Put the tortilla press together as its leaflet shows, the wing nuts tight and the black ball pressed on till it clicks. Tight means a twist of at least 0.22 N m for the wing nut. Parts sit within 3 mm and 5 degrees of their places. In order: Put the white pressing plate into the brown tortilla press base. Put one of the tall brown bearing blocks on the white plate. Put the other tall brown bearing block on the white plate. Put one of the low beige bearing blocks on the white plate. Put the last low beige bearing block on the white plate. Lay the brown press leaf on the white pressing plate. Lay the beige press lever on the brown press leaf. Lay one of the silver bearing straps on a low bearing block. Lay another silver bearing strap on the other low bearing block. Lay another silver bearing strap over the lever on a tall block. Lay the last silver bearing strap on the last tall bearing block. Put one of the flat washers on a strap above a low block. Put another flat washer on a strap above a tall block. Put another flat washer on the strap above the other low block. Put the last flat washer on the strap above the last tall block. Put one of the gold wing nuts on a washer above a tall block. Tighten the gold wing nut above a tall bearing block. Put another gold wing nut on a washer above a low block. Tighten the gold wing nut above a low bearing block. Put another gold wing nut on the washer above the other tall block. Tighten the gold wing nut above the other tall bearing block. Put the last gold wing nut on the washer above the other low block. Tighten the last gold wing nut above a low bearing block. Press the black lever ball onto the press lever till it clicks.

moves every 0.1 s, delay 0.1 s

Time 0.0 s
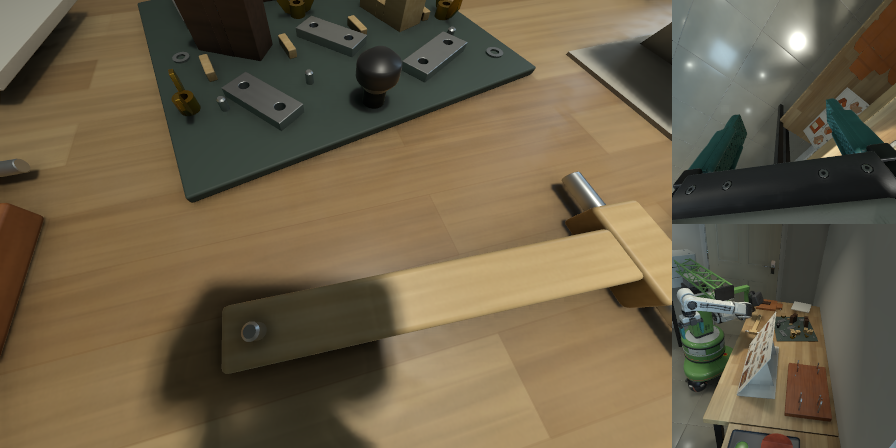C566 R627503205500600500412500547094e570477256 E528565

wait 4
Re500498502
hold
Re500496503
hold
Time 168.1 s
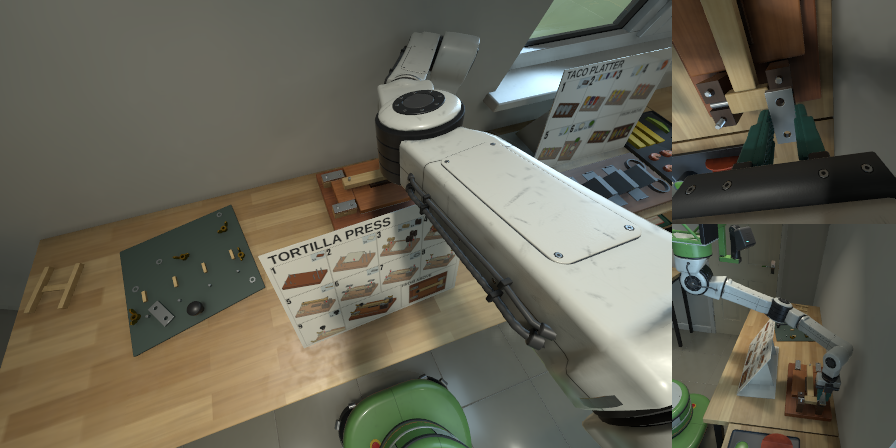C563 R561624379500600500470500596027e525552306 E483563

R492503498e494497499
R490503498e494502498
R493503498499500500500e497503498
R496502498
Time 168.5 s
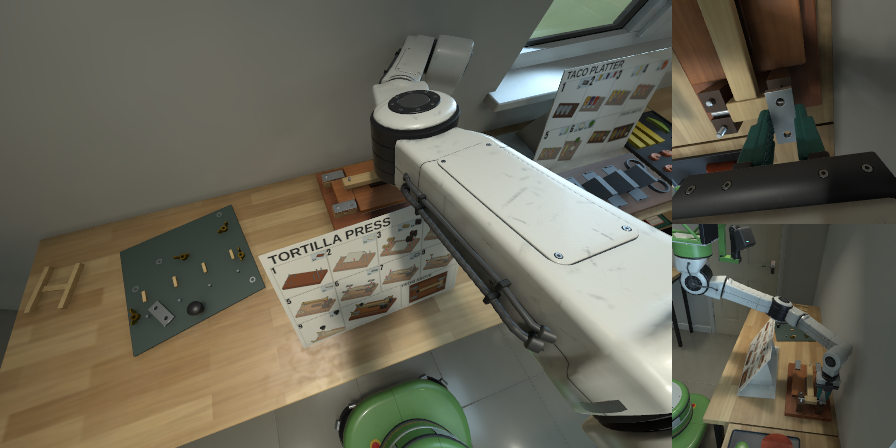C563 R558625378500600500470500596027e523552305 E483563

hold
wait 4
R500500500
R500501500
R501503500
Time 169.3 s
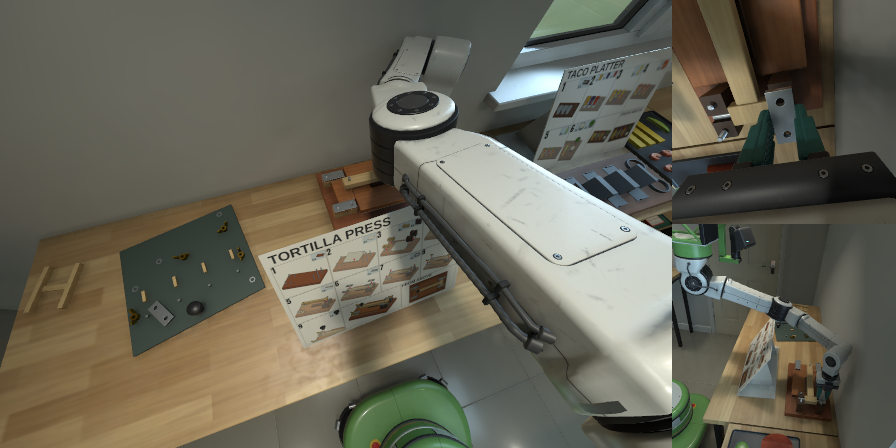C563 R557625378500600499470501596027e523552305 E483563

R501504500
R500504500
R500503500
R500503500
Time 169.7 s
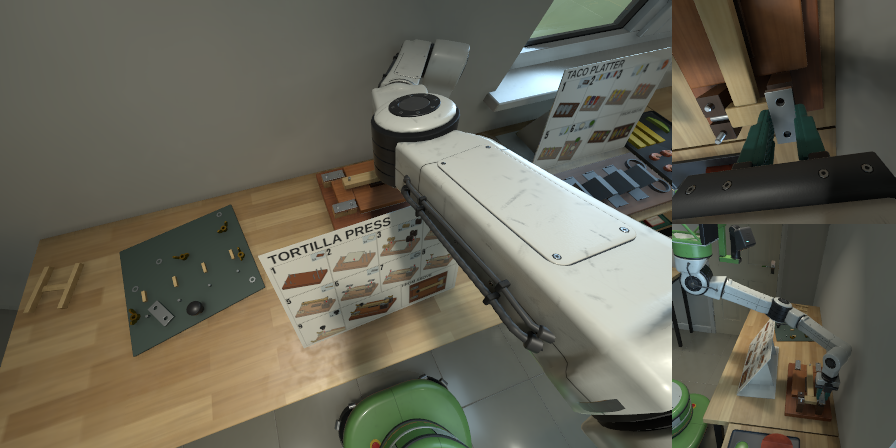C563 R558627378500600499470501596027e524553305 E483563

R500504500
R500504500
R500504500
R500503499
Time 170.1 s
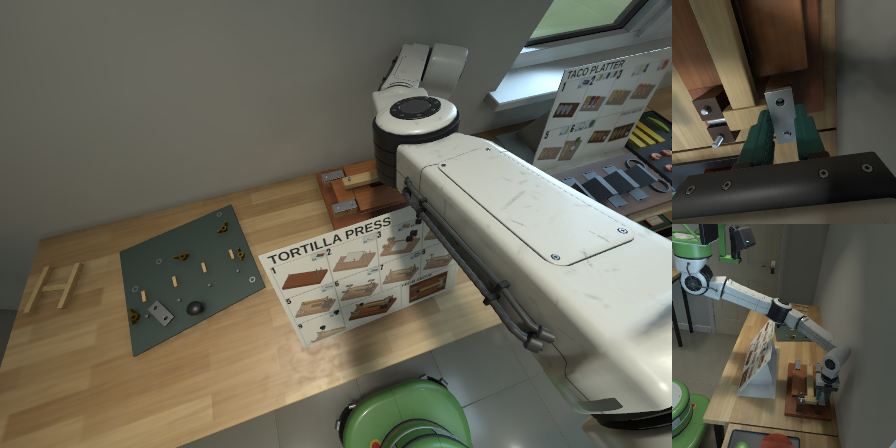C563 R558629378500600499470501596027e524554305 E483563

R500504499
R500504500
R500502500
hold
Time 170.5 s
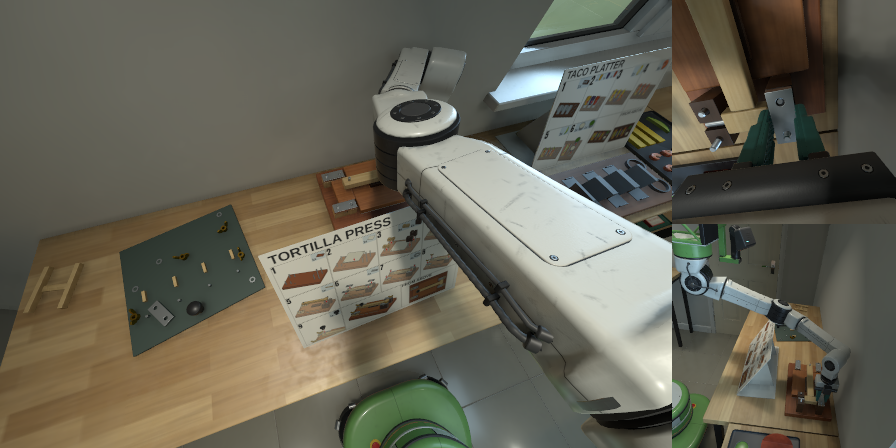C563 R558630378500600499470501596027e525554305 E483563

hold
R500500500500500500510
R500500500500500500507
hold
hold
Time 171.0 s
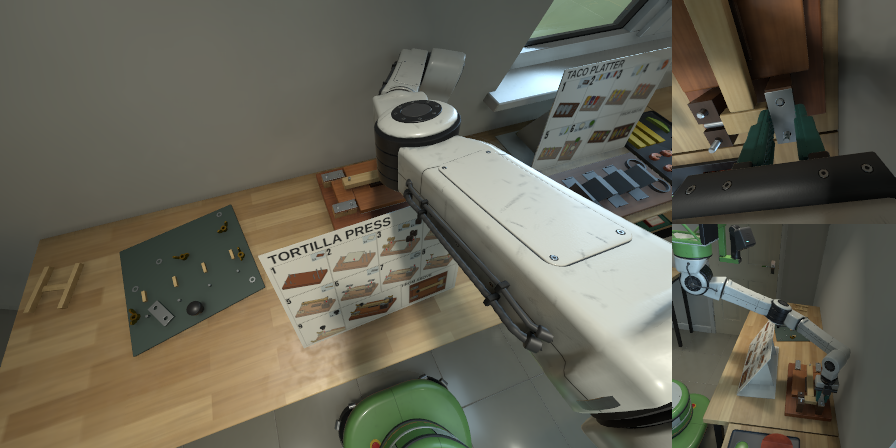C563 R558631378500600499470501596028e525555305 E483563

hold
hold
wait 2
R500491499
R499483498
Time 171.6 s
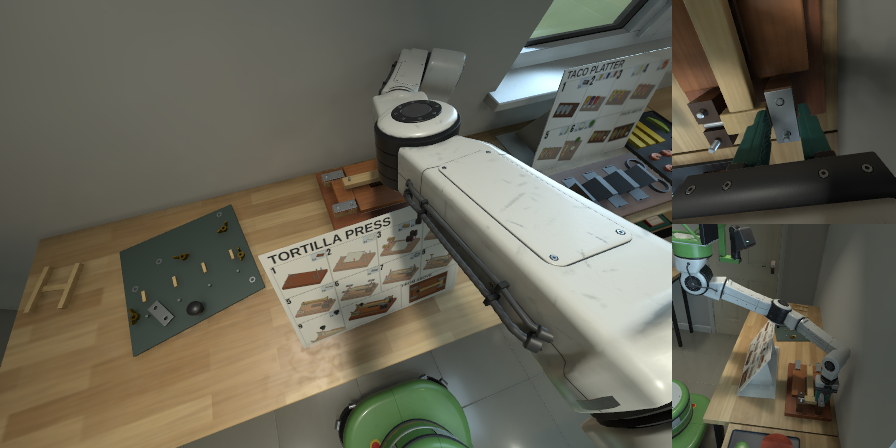C563 R558630378500600499470501596034e525554305 E483563

R492481489
R484485478
R476490467e455499478
R473496462e453501472
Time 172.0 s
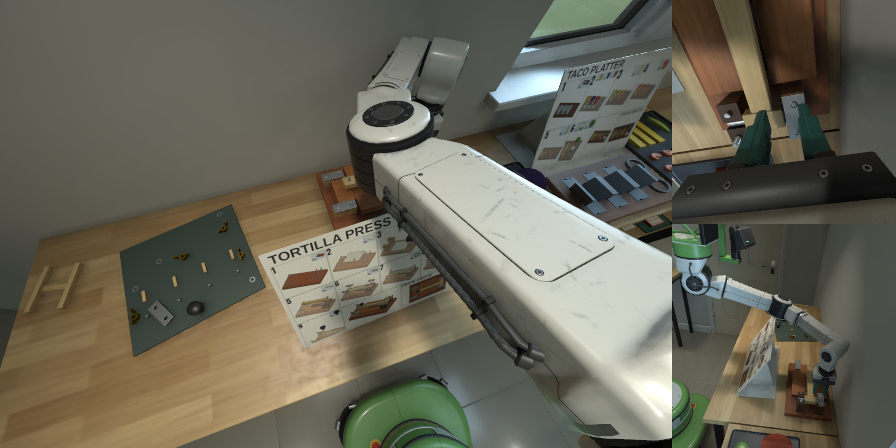C563 R553623372500600500470500596034e516553302 E483563

R471500458
R471500458
R471500458
R471500458
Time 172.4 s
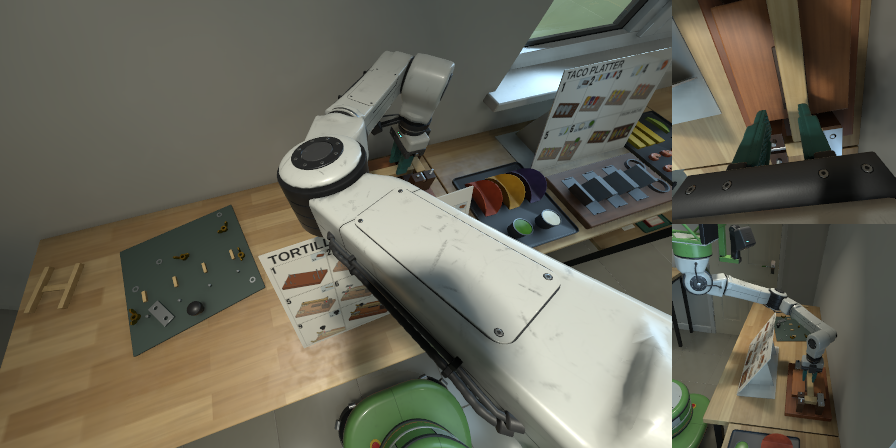C563 R541623355500600500470500596034e497554289 E483563

R472500460e468501465
R475500464e473499468
R480503471e480501473
R485506478
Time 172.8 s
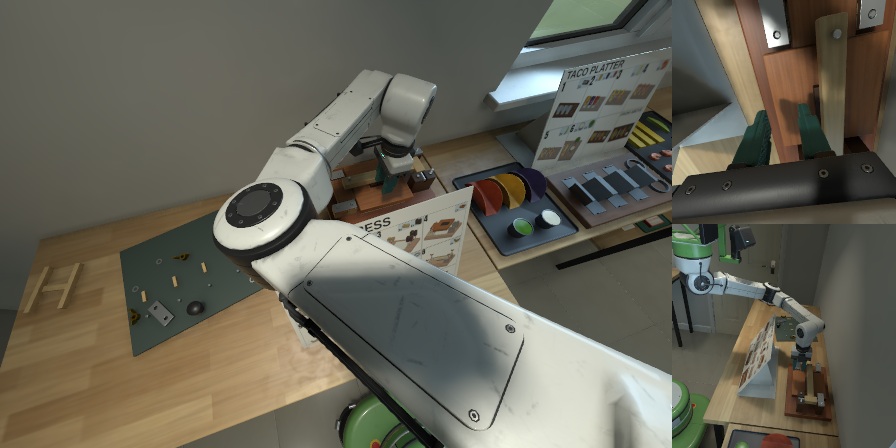C563 R530623339500600500470500596034e483555274 E483563

R492509488
R497509496
R500506499
hold
